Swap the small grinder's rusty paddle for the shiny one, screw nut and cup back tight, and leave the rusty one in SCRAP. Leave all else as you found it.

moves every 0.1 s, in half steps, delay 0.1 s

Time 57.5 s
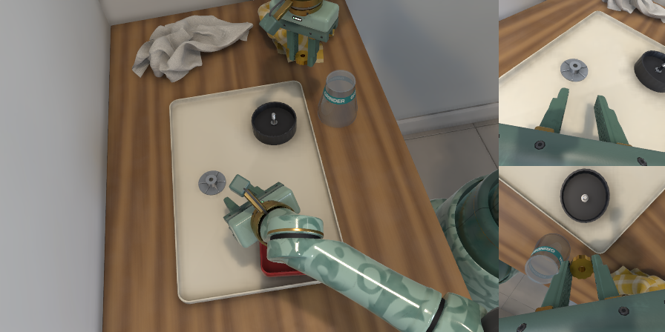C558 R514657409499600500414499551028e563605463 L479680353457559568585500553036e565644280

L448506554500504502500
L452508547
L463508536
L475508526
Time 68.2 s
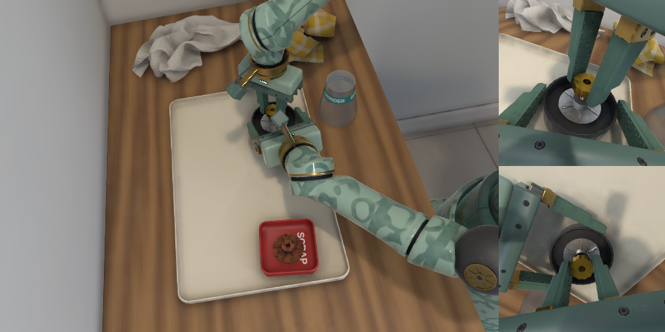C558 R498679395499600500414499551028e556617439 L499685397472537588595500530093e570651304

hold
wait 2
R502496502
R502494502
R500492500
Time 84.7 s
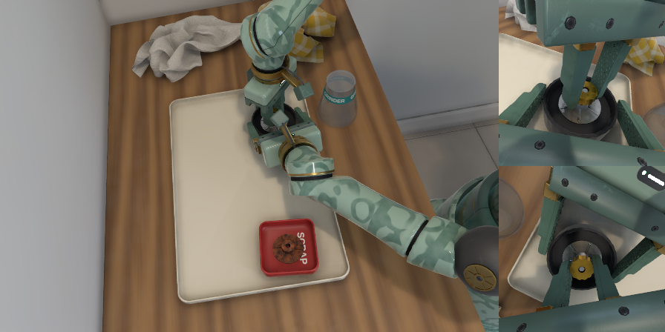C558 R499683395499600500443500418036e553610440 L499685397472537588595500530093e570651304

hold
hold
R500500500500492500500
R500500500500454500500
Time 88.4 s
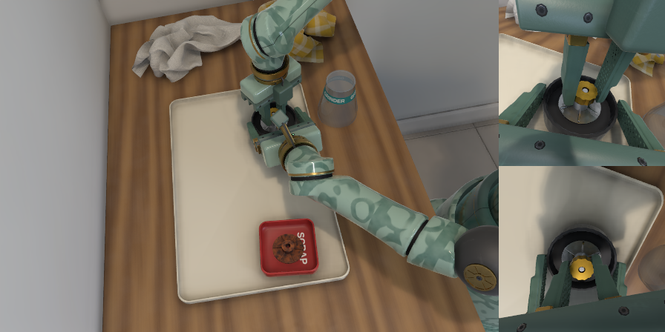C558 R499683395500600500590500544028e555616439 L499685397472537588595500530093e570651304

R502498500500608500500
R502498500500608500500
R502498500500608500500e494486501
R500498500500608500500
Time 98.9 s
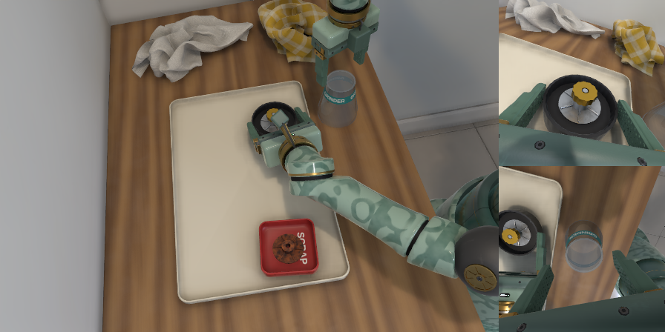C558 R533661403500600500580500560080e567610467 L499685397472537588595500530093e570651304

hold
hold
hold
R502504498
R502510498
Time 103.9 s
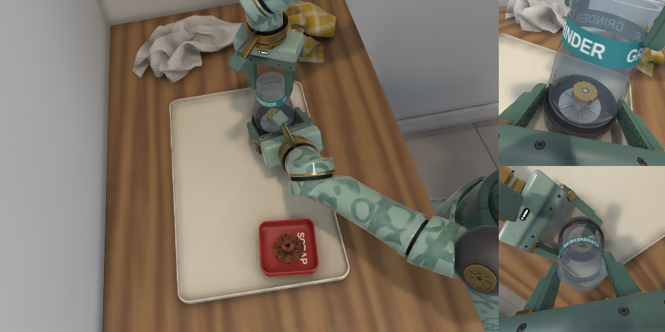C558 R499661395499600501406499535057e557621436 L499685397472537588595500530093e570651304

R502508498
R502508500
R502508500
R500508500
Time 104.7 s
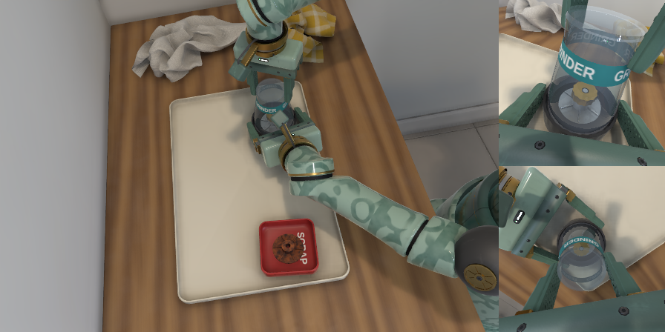C558 R498665395499600501406499535057e558623436 L499685397472537589595499530093e570651304

hold
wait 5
R500500500500508500500
R500500500500550500500
R500500500498594500500
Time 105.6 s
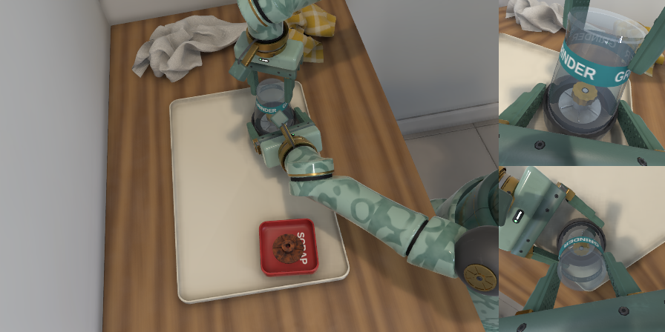C558 R498665395499600501409499541057e557623436 L499685397472537588595499530093e570651304

R500500500498614502500
R500500498500618502500
R500500498500618502500
R500500500499618504500
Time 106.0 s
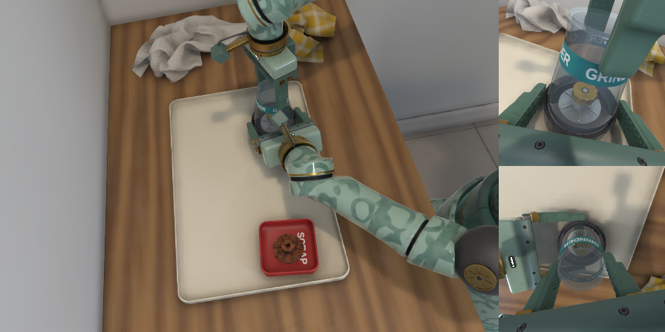C558 R499665395500600501470499595057e557621437 L499685397472537588595499530093e570651304

R500500500499618504500
R498500500498618502500
R498500500500618502500
R498500500501618504500
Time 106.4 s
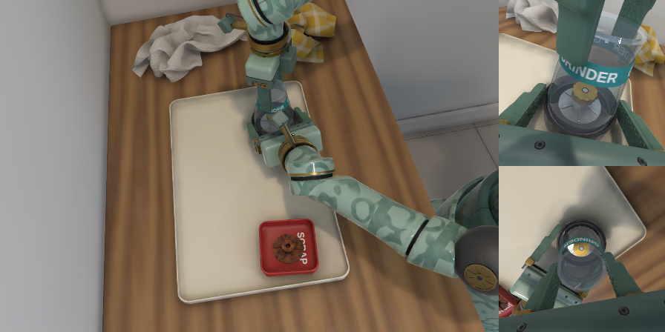C558 R499666395500600501555499584057e556618438 L499685397472538588595500530093e570651304

R498500502501618504500
R498500502499618504500
R498500502499618504500
R498500500501618504500
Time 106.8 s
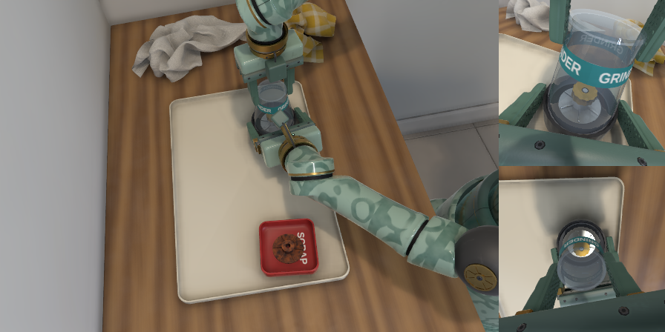C558 R499666395500600501599500512057e555616439 L499685397472538588595501530093e570651304

R498500502501620504500
R500500502501618504500
R500500502501618504500e501498506
R500500502501618504500
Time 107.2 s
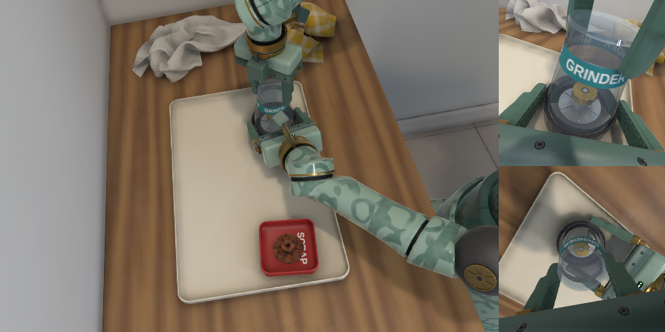C558 R499666395501600501571500430057e555614440 L499685397472537588595501530093e570651304

R500500500503618504500
R500500500503616504500
R500500502503616504500
R500500502501616504500
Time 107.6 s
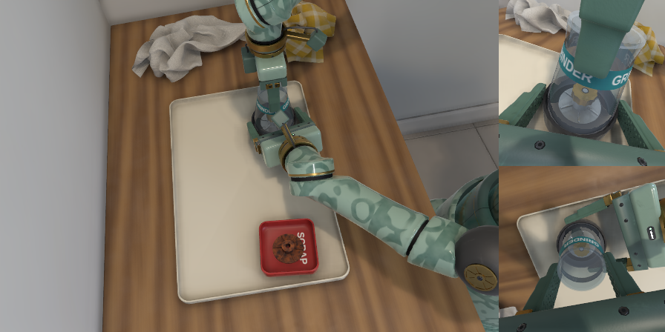C558 R499666395500600500491501400057e554612441 L499685397472537589595500530093e570651304

R500500502500616502500
R500500500502618502500
R500500500502616502500
R500500500502610502500
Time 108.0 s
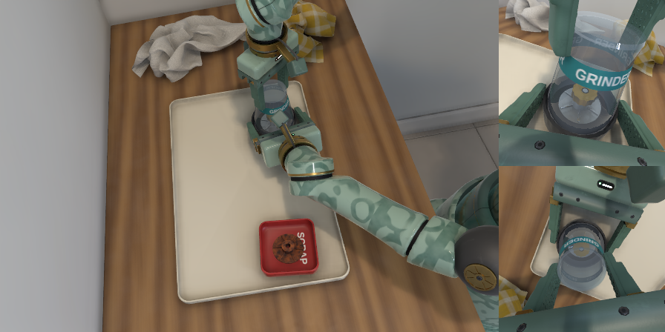C558 R498666395500600500417500444057e554609442 L499685397472537589595500530093e570651304

R500500500500568502500
R502500500500524500500
hold
hold
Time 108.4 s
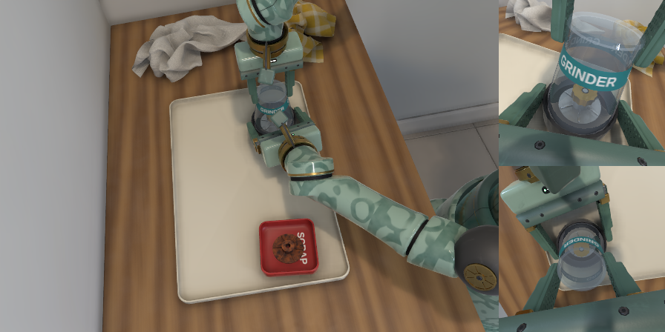C558 R499666395499600500402499482057e554608443 L499685397472537589595499530093e570651304

R500500500502498500511
hold
hold
R502500500500500500500
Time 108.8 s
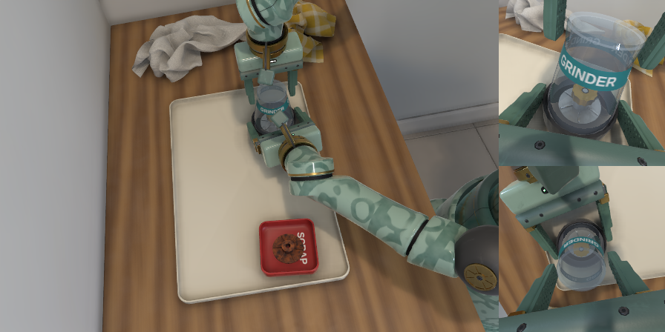C558 R498666395499600501402500482068e553608442 L499685397472538588595500530093e570651304

R502498500500494500500
R502498500500462500500
R502498500500428500500
R502500500500412500500
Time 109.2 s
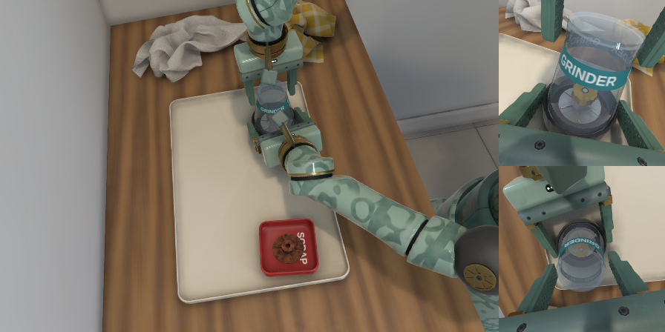C558 R498666395499600501407500463068e554609442 L499685397472538588595500530093e570651304

R500500500500414500500
R500498500502446500500
R502498500502480500500
hold
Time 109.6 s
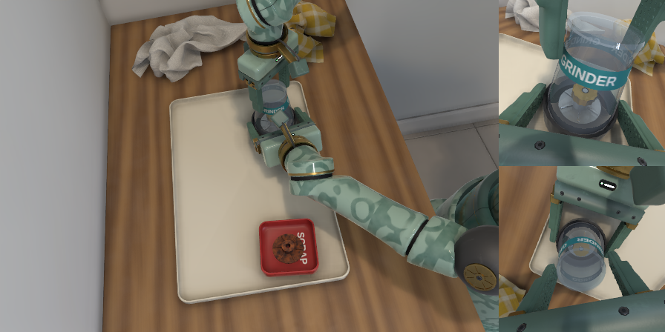C558 R498666395499600501435500424068e554610442 L499685397472538588595500530093e570651304

hold
R500498500500502500460
R500498500500502500460
R502498500500500500460
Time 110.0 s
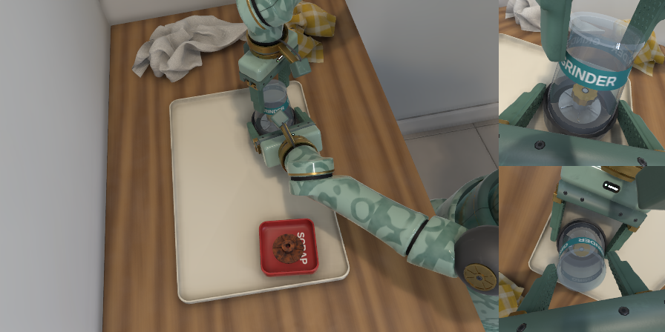C558 R498666395499600501436501423058e554610442 L499685397472538588595500530093e570651304

R502498500500500500490
R502498500498506500490
R500498500498530500490
R500498500500554500500
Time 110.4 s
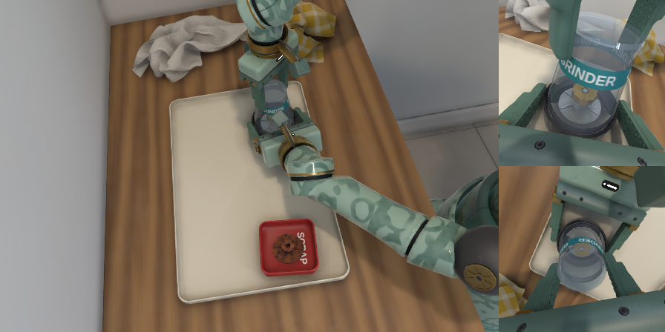C558 R498666395500600501429500429058e554610442 L499685397472538588595500530093e570651304

R500498498500556500500
R502498498500550502500
R502500500498548502500
R500500500498546502500
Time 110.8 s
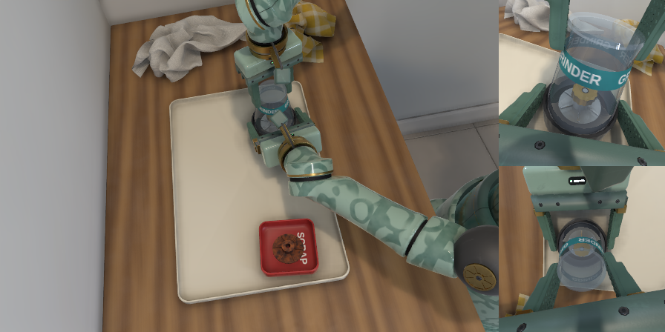C558 R499666395500600501408500461058e553608442 L499685397473537589596500529093e570651304

R500498500498530502500
R500498498500512502500 L500498500
hold
hold
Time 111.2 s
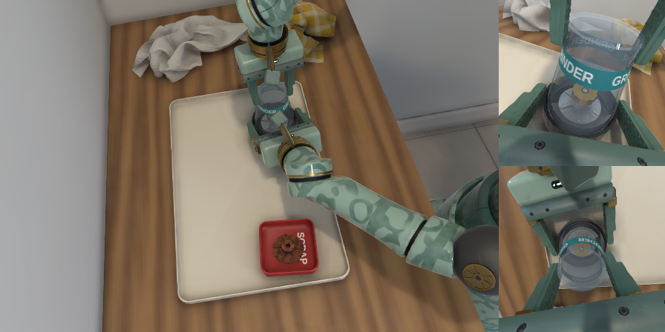C558 R499666395500600501404500472058e553608442 L499685397474537589596500528093e570651304

R500500500498504500522 L500498500500496500516
hold
hold
R500498500
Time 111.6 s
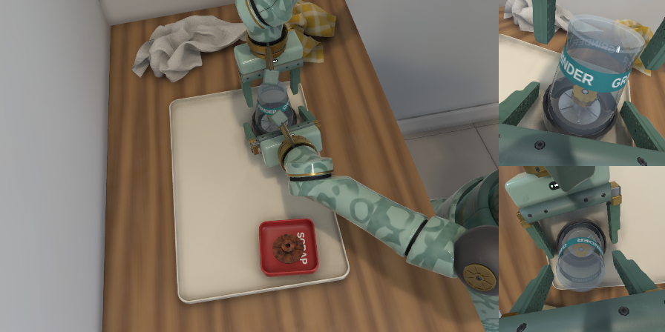C558 R499666395500600500404500473080e553608442 L499685397473537589596500529109e570651304

R500496500 L500500500500498500500
R500488500 L501498496
R502478500 L504494489
R504462499500498502500 L506490480
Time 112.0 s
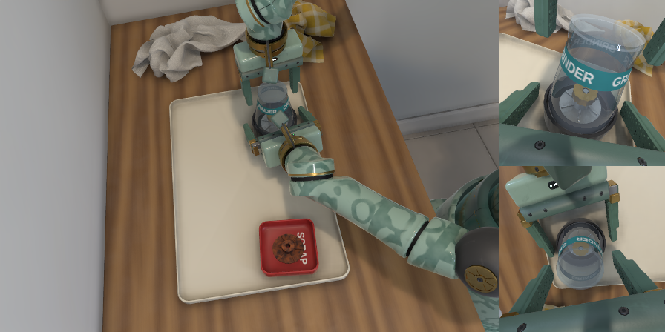C558 R498664395500600501404500473080e553607443 L499685396472537588595500530109e570651302

R508450500501496504500 L509484474
R522454506500486512500 L512476467496500499500
R537466509500478518500 L514470460493500497500
R547476511501470522500 L516464458489500496500
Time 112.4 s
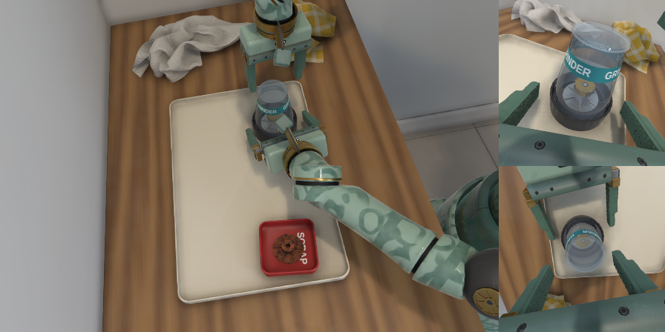C558 R503655396491600500407491464080e555603451 L502680388472540587595499531109e571652293

R553482509501466526500e536514564 L515460456487500497500
R557484509502466528500e542520565 L515456454487502495500
R553484509501468526500 L515460456487502495500
R540488508500474518500 L510470467489500496500
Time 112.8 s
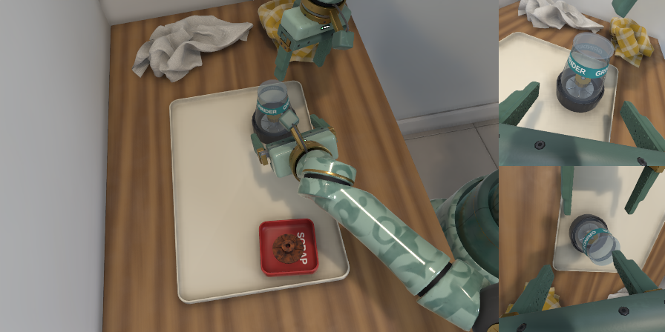C558 R514651398470595497423474442080e564606464 L505671379474550583595500530109e569648281

R527492505500482512500 L506480480493500497500
R513496501 L504490491
R504498499500498500500
hold
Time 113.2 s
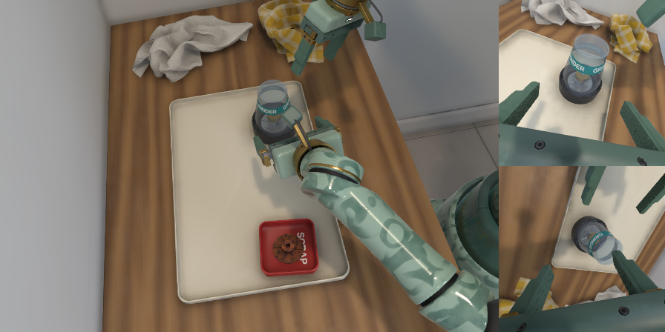C558 R518650399466594494429470436080e567606468 L506669376474553581595499531109e569646278

hold
hold
hold
hold
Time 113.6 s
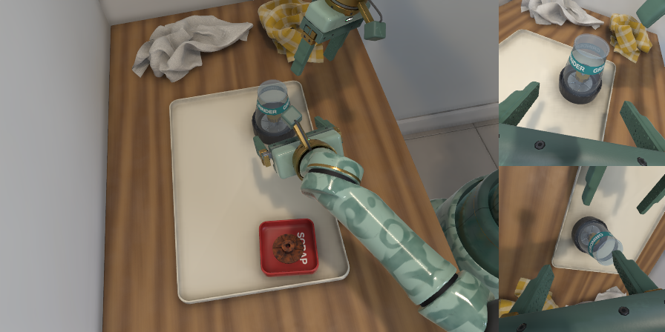C558 R518650399466594494429470436080e567606468 L506669376474553581595499530109e569646278

hold
hold
hold
hold
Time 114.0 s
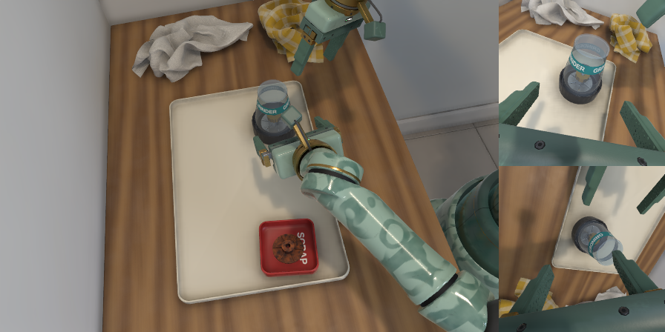C558 R518650399466594494429470436080e567606468 L506669376474553581595499530109e569646278

done
